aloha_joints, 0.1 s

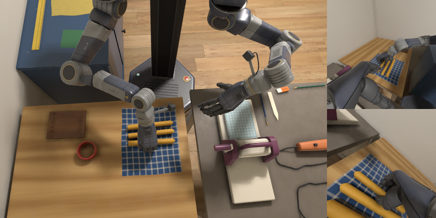R joints 24 61 -83 93 31 -76 56, 526 -16 14, 0 0 -100, 98 21 0, 16, tips 16 32 124, 21 63 125, 4 63 124, -12 62 121, -28 60 109. L joints 77 73 -65 109 114 -82 10, 374 191 207, -33 -46 -82, -82 57 1, 96, tips 15 12 123, 21 -106 124, 4 -106 125, -13 -107 122, -28 -104 102. Torso joints 449. Base. Camera 714 11 939, -35 1 -94, -8 100 4
[1.348, 1.276, -1.132, 1.904, 1.985, -1.431, 0.166, 1.00, 0.015, 0.012, 0.123, 0.021, -0.106, 0.124, 0.004, -0.106, 0.125, -0.013, -0.107, 0.122, -0.028, -0.104, 0.102, 0.411, 1.072, -1.455, 1.628, 0.544, -1.320, 0.979, 0.17, 0.016, 0.032, 0.124, 0.021, 0.063, 0.125, 0.004, 0.063, 0.124, -0.012, 0.062, 0.121, -0.028, 0.060, 0.109, 0.449, 0.000, 0.000, 0.000]

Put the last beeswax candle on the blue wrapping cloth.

[1.346, 1.279, -1.129, 1.900, 1.987, -1.433, 0.166, 0.92, 0.015, 0.003, 0.124, 0.021, -0.096, 0.125, 0.004, -0.096, 0.125, -0.013, -0.097, 0.122, -0.028, -0.097, 0.106, 0.409, 1.071, -1.457, 1.624, 0.543, -1.317, 0.979, 0.02, 0.017, 0.049, 0.118, 0.021, 0.055, 0.123, 0.004, 0.060, 0.124, -0.012, 0.062, 0.121, -0.028, 0.063, 0.109, 0.449, 0.000, 0.000, 0.000]
